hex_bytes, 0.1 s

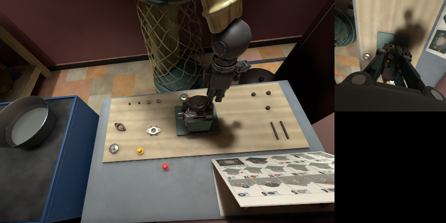R 121 489 324, -1 100 0, -10 0 -100, 14. Camera 670, -9 87 48, 99 10 0

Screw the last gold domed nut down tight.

7F67C97FD7FE80353DDEF
